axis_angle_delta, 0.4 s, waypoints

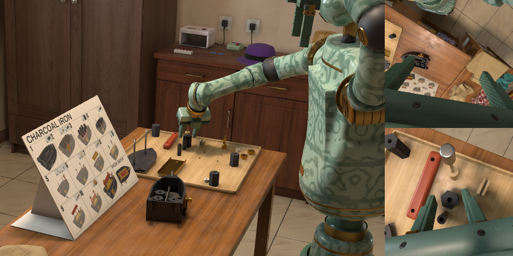R 487 -480 834, 17 -46 -87, -94 -33 -2, 42. L 243 227 1352, 5 0 -100, -1 100 -1, 110. Base. Camera 499 1715 1635, -1 -94 -33, -100 -1 6

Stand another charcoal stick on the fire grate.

right position: 0.0 0.0 0.0; rotation: 0.82 -0.49 -0.28 0.3; gripper: 2.2
left position: 0.0 0.0 0.1
base: 0.0 0.0 0.0
